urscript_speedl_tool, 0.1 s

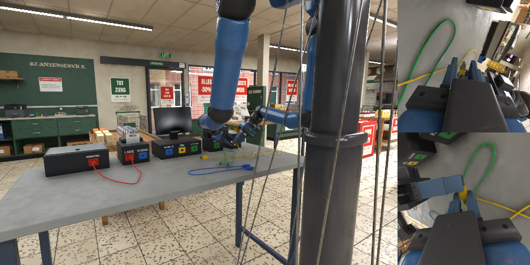R 213 241 1209, -63 78 2, 72 57 39, 16. L 188 241 1235, 72 58 39, 50 -82 28, 27. Base. Camera 320, 0 15 99, 100 1 0

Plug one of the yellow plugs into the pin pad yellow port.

speedl(in_tool([0.000, 0.000, 0.000, 0.00, 0.00, 0.00]), a=5) # right
rq_move(255) # right
speedl(in_tool([0.000, 0.000, 0.000, 0.00, 0.00, 0.00]), a=5) # left
rq_move(180) # left
set_base([0.000, 0.000, 0.00])
